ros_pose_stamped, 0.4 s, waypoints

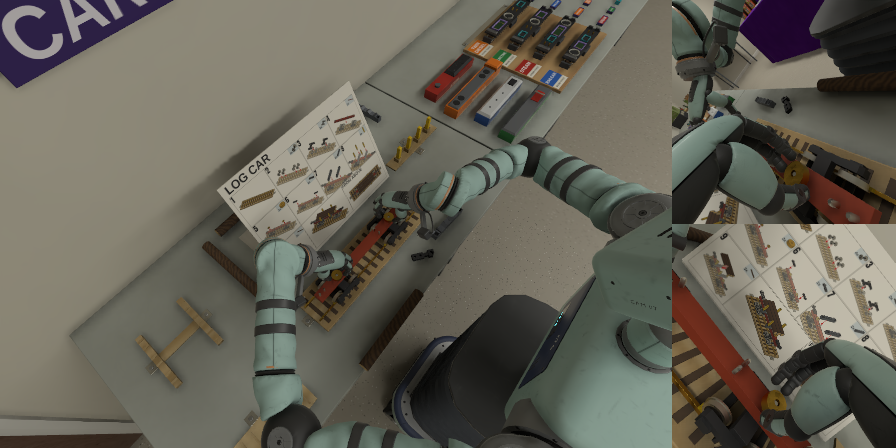R 493 -95 938, 8 1 -100, 98 15 9, 24, tips 11 21 104, 20 59 105, 5 58 105. L 494 102 937, -3 -7 -100, 40 92 -7, 24, tips 13 -21 104, 20 -59 105, 5 -57 105. Base. Camera 269 314 1711, 35 -35 -87, -76 -65 -4
right_pose: {position: {x: 0.4927, y: -0.0945, z: 0.9381}, orientation: {x: 0.651, y: 0.758, z: 0.032, w: 0.028}}
right_gripper: {position: 0.0245}
right_thumb: {thumb_x: 0.0112, thumb_y: 0.0214, thumb_z: 0.1039}
right_index: {index_x: 0.0205, index_y: 0.0589, index_z: 0.1053}
right_middle: {middle_x: 0.0049, middle_y: 0.0580, middle_z: 0.1046}
left_pose: {position: {x: 0.4941, y: 0.1020, z: 0.9365}, orientation: {x: -0.202, y: -0.979, z: 0.035, w: 0.006}}
left_gripper: {position: 0.0244}
left_thumb: {thumb_x: 0.0128, thumb_y: -0.0214, thumb_z: 0.1043}
left_index: {index_x: 0.0204, index_y: -0.0594, index_z: 0.1052}
left_middle: {middle_x: 0.0048, middle_y: -0.0574, middle_z: 0.1053}
base: {forward: 0.0000, left: 0.0000, turn_left: 0.000}

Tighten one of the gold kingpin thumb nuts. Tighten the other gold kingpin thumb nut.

right_pose: {position: {x: 0.4912, y: -0.0958, z: 0.9386}, orientation: {x: 0.257, y: 0.965, z: 0.043, w: 0.010}}
right_gripper: {position: 0.0309}
right_thumb: {thumb_x: 0.0125, thumb_y: 0.0174, thumb_z: 0.1039}
right_index: {index_x: 0.0204, index_y: 0.0607, index_z: 0.1053}
right_middle: {middle_x: 0.0049, middle_y: 0.0612, middle_z: 0.1046}
left_pose: {position: {x: 0.4931, y: 0.1017, z: 0.9377}, orientation: {x: 0.247, y: -0.968, z: 0.044, w: -0.010}}
left_gripper: {position: 0.0317}
left_thumb: {thumb_x: 0.0129, thumb_y: -0.0181, thumb_z: 0.1043}
left_index: {index_x: 0.0204, index_y: -0.0613, index_z: 0.1052}
left_middle: {middle_x: 0.0048, middle_y: -0.0624, middle_z: 0.1054}
base: {forward: -0.0001, left: 0.0000, turn_left: 0.000}
